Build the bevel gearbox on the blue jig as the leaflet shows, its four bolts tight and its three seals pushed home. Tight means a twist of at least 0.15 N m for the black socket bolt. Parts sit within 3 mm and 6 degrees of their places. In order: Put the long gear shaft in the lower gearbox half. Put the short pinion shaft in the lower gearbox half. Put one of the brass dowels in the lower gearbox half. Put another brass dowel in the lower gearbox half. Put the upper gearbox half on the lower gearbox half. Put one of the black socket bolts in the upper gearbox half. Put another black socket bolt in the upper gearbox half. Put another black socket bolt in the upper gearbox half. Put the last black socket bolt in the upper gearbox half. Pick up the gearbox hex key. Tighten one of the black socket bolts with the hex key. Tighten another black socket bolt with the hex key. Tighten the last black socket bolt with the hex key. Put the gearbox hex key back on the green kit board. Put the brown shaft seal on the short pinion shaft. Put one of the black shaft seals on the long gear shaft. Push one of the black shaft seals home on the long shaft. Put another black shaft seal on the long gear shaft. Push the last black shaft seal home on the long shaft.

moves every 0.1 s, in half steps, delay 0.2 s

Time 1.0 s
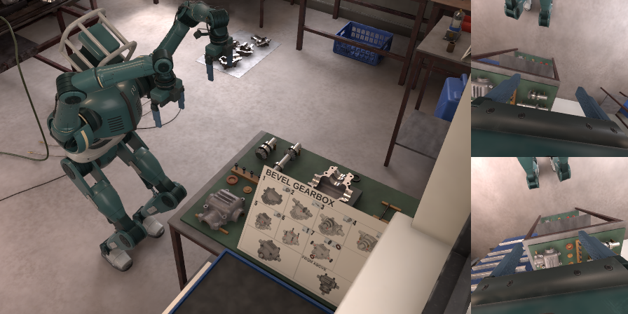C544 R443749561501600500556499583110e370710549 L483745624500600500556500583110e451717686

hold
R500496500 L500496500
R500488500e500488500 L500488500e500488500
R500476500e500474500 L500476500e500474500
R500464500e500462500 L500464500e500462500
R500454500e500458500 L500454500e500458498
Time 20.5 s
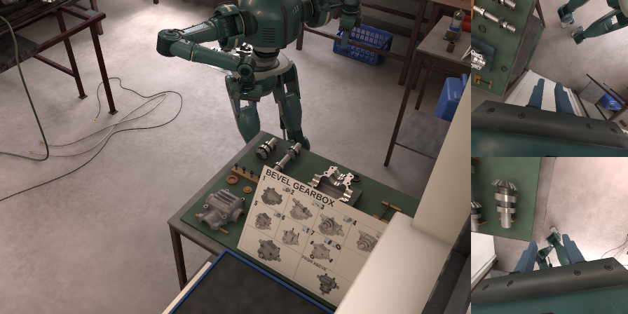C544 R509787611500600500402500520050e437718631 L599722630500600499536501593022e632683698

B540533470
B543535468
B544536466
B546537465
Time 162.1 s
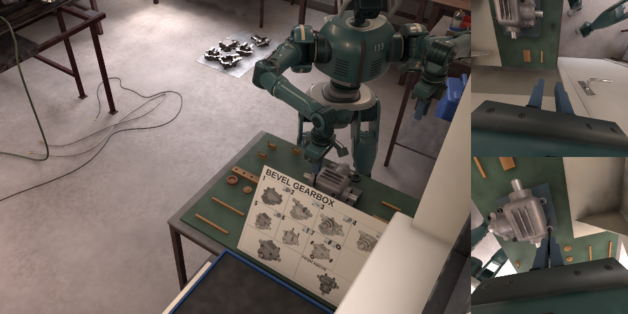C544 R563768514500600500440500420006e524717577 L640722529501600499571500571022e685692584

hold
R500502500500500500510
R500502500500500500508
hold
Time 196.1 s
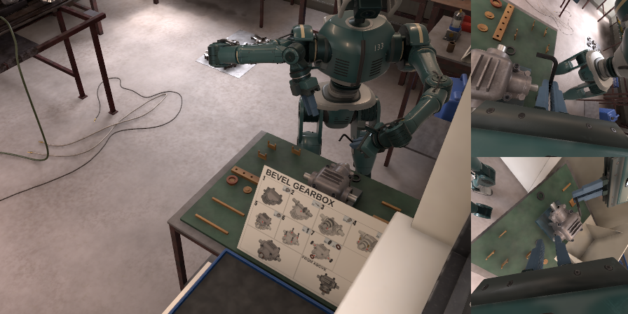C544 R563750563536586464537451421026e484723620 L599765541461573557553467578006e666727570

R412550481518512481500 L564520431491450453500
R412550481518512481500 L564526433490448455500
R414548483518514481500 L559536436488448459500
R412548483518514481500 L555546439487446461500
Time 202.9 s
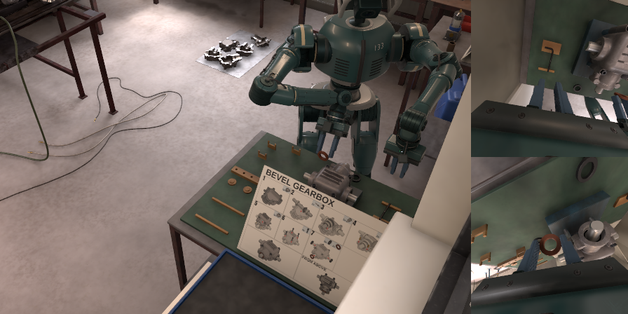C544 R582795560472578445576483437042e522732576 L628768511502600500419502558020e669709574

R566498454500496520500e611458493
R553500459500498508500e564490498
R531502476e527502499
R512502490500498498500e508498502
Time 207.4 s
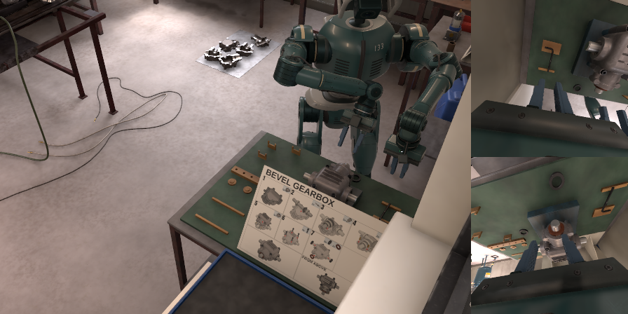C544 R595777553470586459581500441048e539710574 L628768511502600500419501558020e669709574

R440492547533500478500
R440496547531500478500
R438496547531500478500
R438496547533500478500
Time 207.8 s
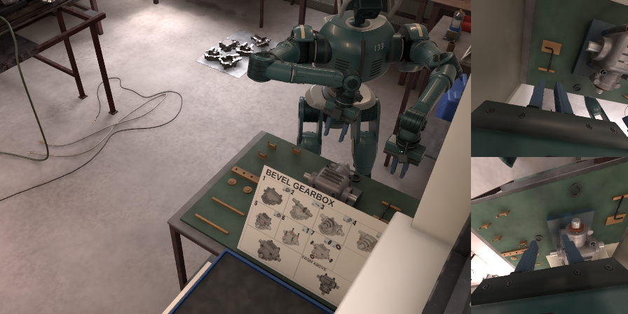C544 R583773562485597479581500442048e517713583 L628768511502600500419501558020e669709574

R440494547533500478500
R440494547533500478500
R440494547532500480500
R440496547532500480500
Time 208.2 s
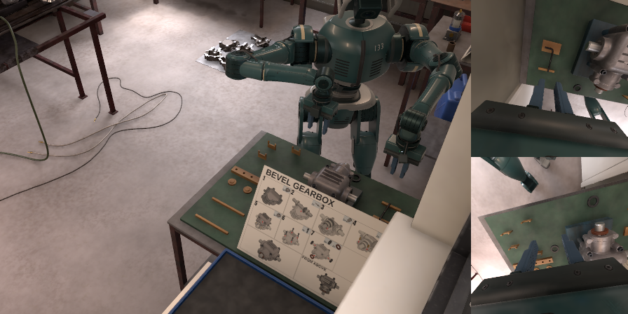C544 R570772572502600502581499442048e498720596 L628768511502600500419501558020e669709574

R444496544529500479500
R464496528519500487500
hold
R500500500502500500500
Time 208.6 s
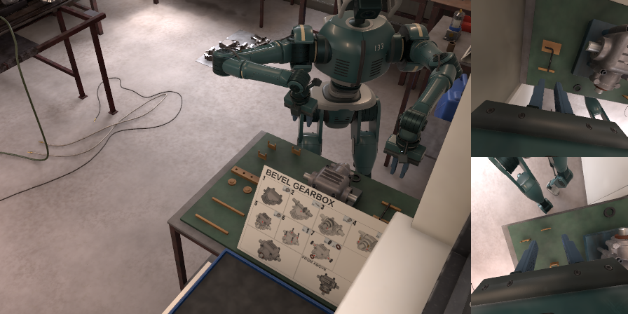C544 R558771581518595524581499442048e487726612 L628768511502600500419501558020e669709574

hold
hold
B498498493
B494494480
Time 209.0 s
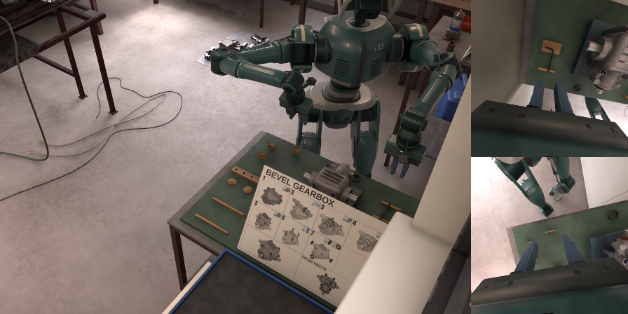C544 R556771583520594527581500442048e486727614 L628768511502600500419501558020e669709574

B490489466
B487484453
B483480442
B480478433
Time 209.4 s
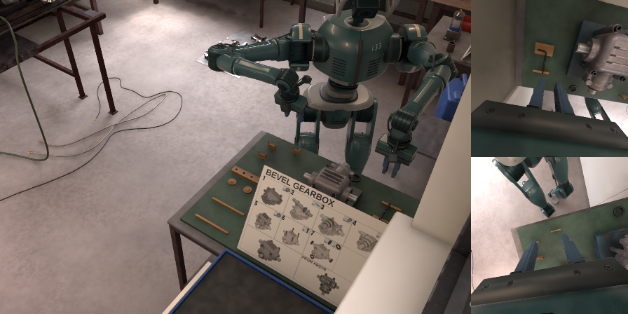C544 R550771588521594526578500438048e482727622 L619768512502600500422501562020e662709573

B478477426
B478476423
B478476423
B478477426
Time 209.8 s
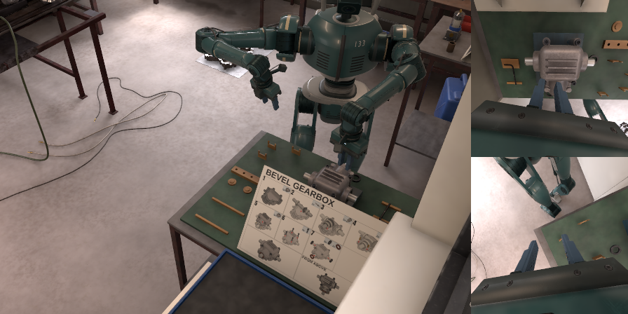C544 R529771609525594521565500424048e468727656 L582768522502600500435501576020e636709574

B480479432
B482481440
B486484450
B489488462
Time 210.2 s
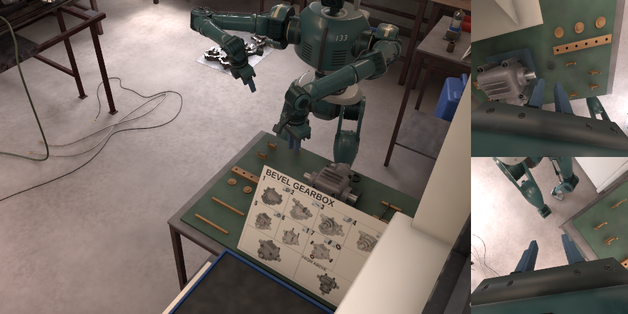C544 R510771638530594515547499412048e462727697 L543767542502600499453502588020e607709580

B494492476
B497496489
hold
hold
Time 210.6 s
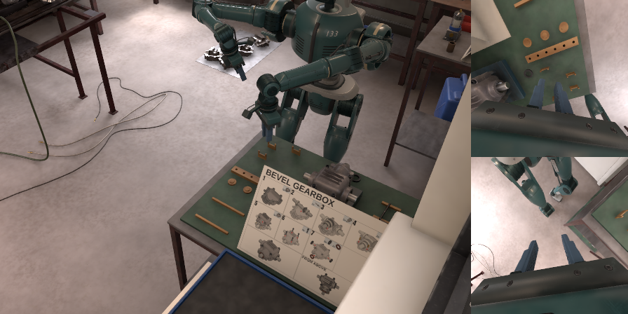C544 R503771656531594512536499407048e462727719 L525767556502600499464502593020e593709587

hold
hold
hold
L507460495494496509532
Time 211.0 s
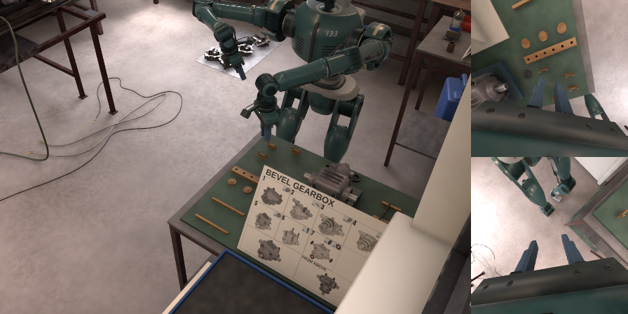C544 R503771656531594512536500407048e462727720 L524768556502600499464502593020e592709587

L519422487487492516500
L544416474484490521500
L564444464485488524500
L577478452485488524500
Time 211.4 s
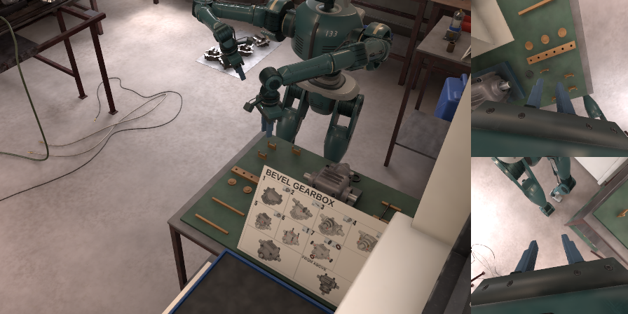C544 R503771656531594512536500407048e462727720 L526760555496600494461504592030e598703586

L581508451485488524500
L569544461485490524500e607498482
L552572472485490526500e590520479
L530592483487490526500e573550471
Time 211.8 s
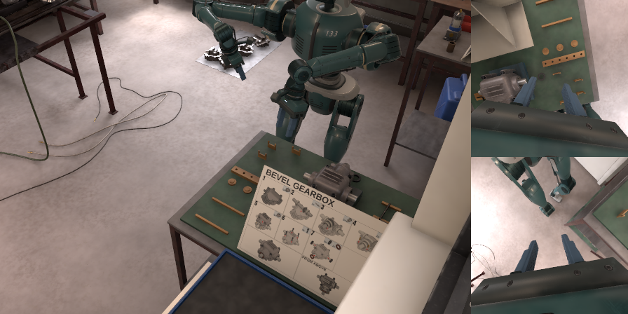C544 R503771656531594512536500407048e462727720 L541754546480596482453507588052e623695581

L516600491487490526500e555564470
L505604497487490526500e540574471
L500602500487490526500e529574475
L500602500487490526500e525584478
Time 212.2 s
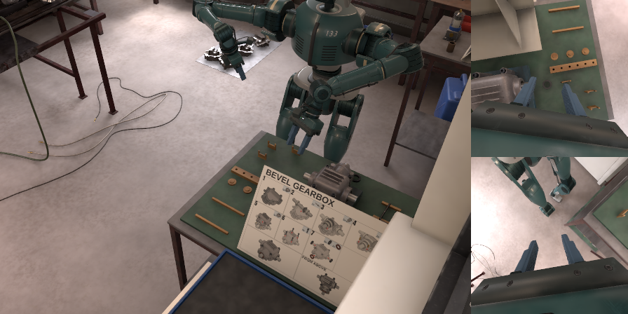C544 R503771656531594512536500407048e462727720 L549771542465588470445507583052e638703576

L502600500489492526500e524592482
L502602500489492524500e517594487
L500596500492494521500
L500560502495498513500
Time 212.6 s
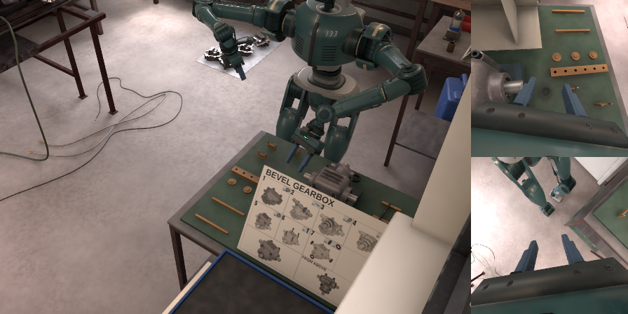C544 R503771656531594512536500407048e462727720 L549793542452577459439503579052e644721571

L500520498
hold
L500500500
L500504500
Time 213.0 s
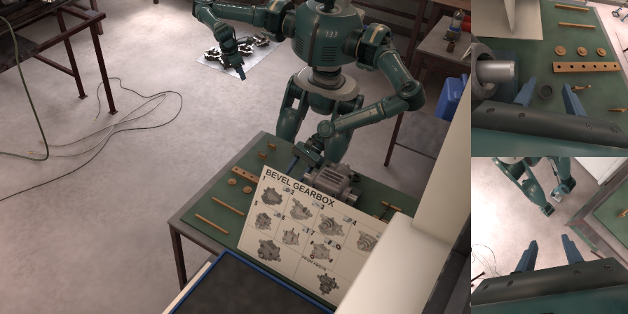C544 R503771656531594512536500407048e462727720 L549806542445570455437500577052e646734570

L500518498
L500530498
L500534498
L500526500498498500500
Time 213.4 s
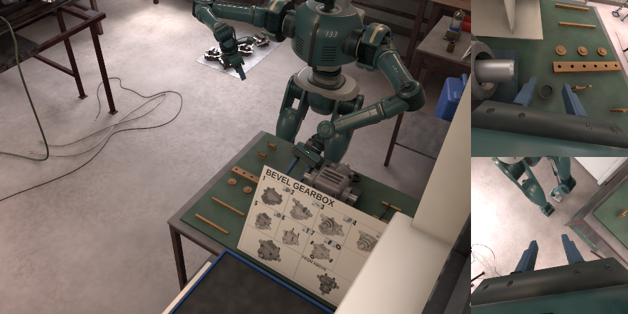C544 R503771656531594512536500407048e462727720 L549808542445570455437500577052e646735570

L500514500
L500504500500500500500e498494500
hold
L500500500500500500460
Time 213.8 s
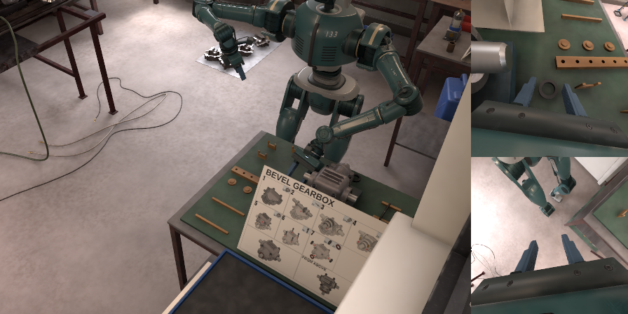C544 R503771656531594512536500407048e462727720 L549813542446570454436501577052e645739570

L502502500500500498460
L500500500500500500460
L500500500500500500460
hold
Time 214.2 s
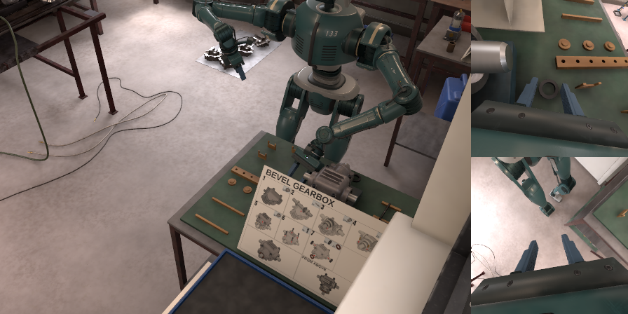C544 R503771656531594512536500407048e462727720 L549813542446571455436500577041e644738570

L500500500
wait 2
L500470502489510492500
L501444504477522481500
L503440507467532471500e502452500
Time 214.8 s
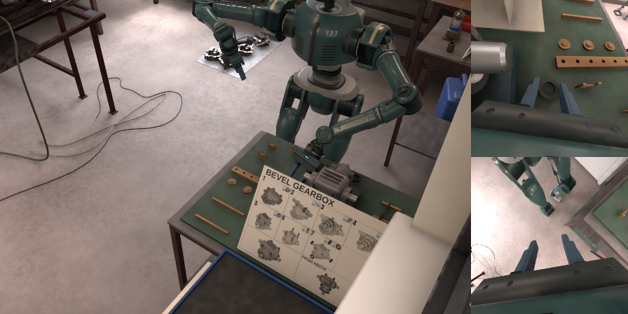C544 R503771656531594512536500407048e462727720 L549813542446571455436500577038e644738570

L508456512462540464500e500462502
L513464515461544462500e504472503
L519470518461544460500e507474504
L524476521459544459500e509480504
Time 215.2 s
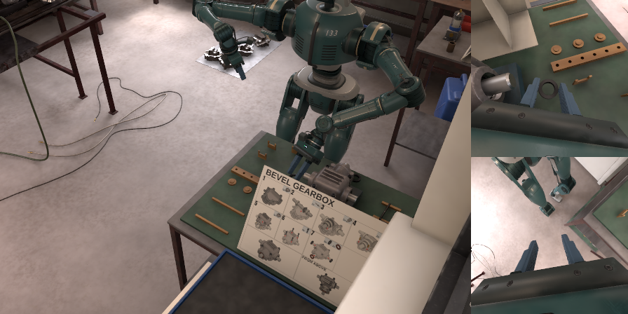C544 R503771656531594512536500407048e462727720 L550802543449571451457528586038e644729570

L530484522461544458500e518492503
L534488523462542456500e518492503
L534490523464542456500e518492503
L534494525464544456500e518496503
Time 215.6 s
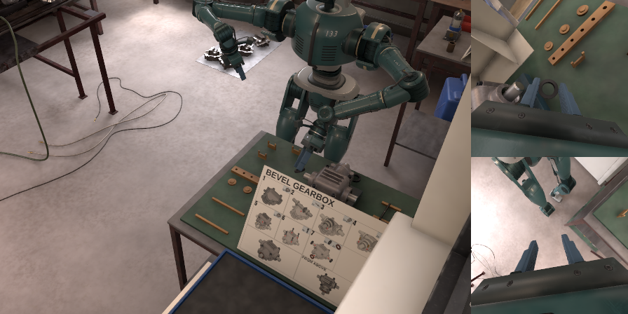C544 R503771656531594512536500407048e462727720 L555797548454571446498560580038e647725571

L536496525466544455500e518502503
L538498524466544453500e518498503
L538498524466544453500e518498503
L539498522466542453500e516502503
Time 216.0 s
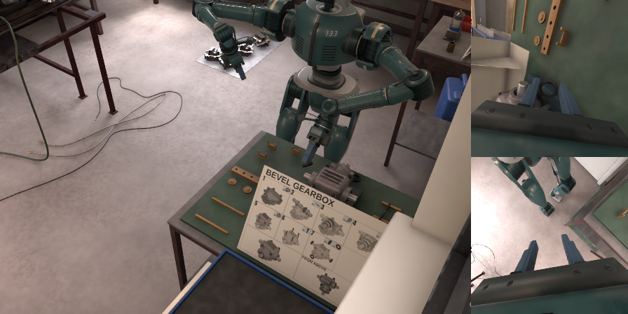C544 R503771656531594512536500407048e462727720 L562796553459570442542571556038e651724572

L540498522468542453500e522506504
L543498519471542451500e523510507
L544498515471542450500e525512507
L545496511472542448500e529512508
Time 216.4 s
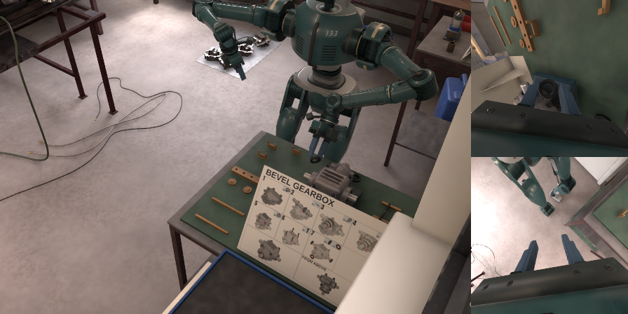C544 R503771656531594512536500407048e462727720 L570795558464569437578559521038e655725573

L546498505472542448500e531514510
L545496499474542448500e534514513
L546498493475542448500e540510516
L545496486476542446500e539512518
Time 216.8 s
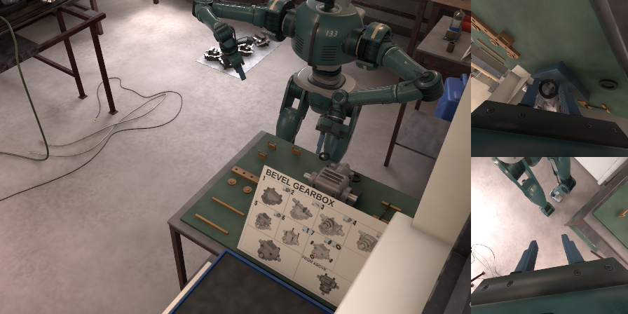C544 R503771656531594512536500407048e462727720 L580794560470568433595527485038e661727574

L544498482476540446500e541516518
L546498474479536451500e546514523
L550498465483530460500e557510532
L548498461490518476500e560512536
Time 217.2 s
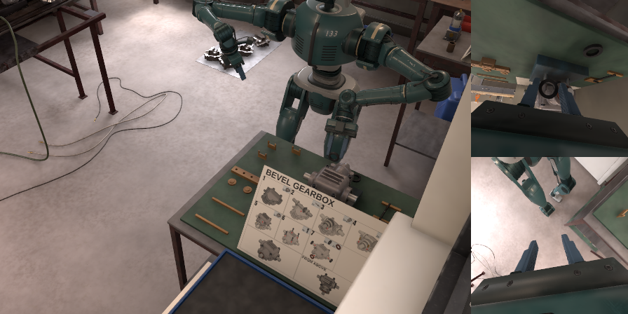C544 R503771656531594512536500407048e462727720 L589794558476567430589485456038e670730578

L544500462e558514538
L529500477
hold
hold
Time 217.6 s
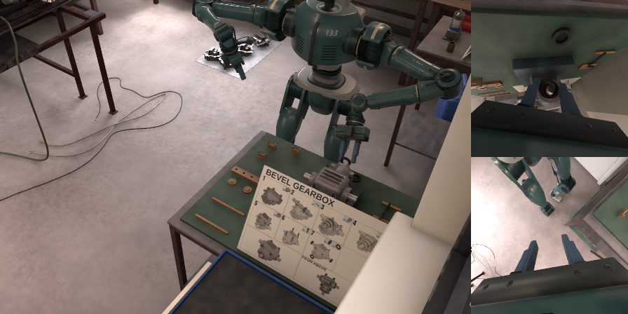C544 R503771656531594512536500407048e462726720 L599794550479566428576465445038e682732585

hold
L496502497
L493502493502498498500
L492502490
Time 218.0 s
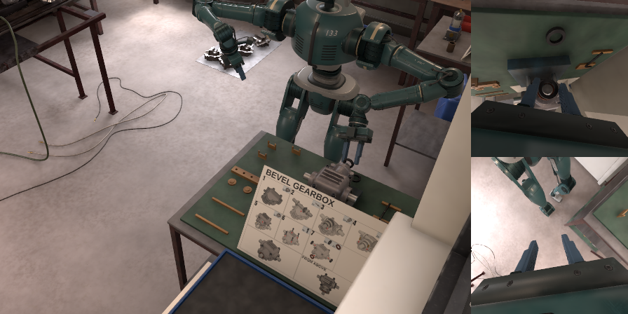C544 R503771656531594512536500407048e462727720 L601793549479566428576465446038e684733587

L492500490
L494500491
L492500488
L487500483
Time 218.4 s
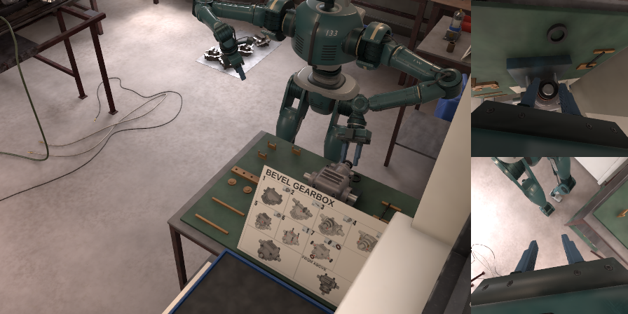C544 R503771656531594512536500407048e462727720 L599794548480567428577465446038e681732585

L483500480
L487500483
L490500488
L491500486
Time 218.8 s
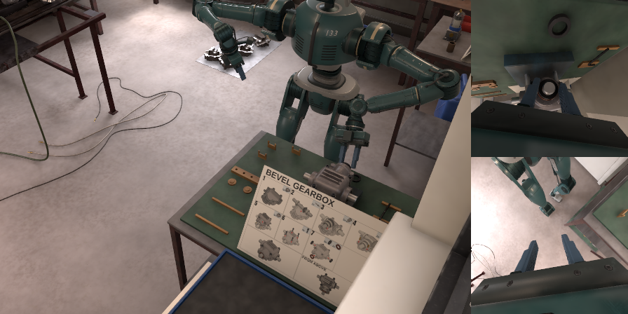C544 R503771656531594512536500407048e462727720 L597794544480567428577465446038e679732583

L489498484
L490498488
hold
hold
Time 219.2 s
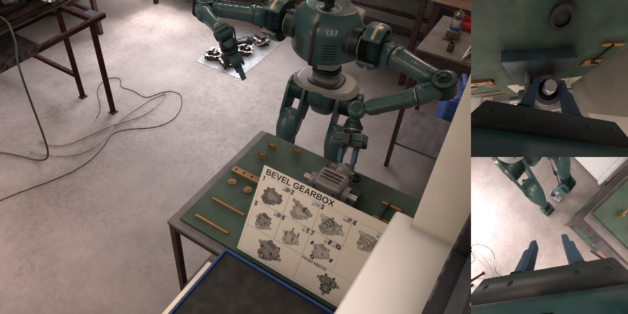C544 R503771656531594512536500407048e462727720 L595794541480567429577465446038e677732582

hold
L502502502
L509502514
L519502526
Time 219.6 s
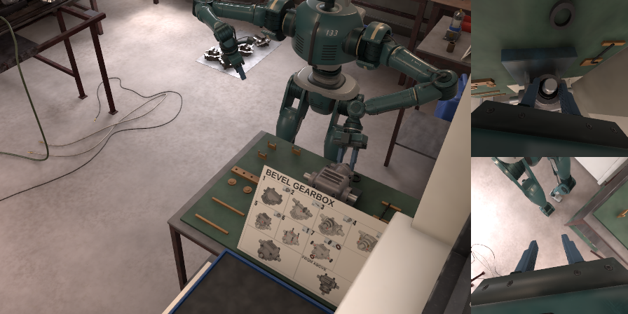C544 R503771656531594512536500407048e462727720 L595794542480567429577465446038e677731582

L526502536
L526502536
L519502536500498500500
Re500500502 L486502542506484503500e462492474
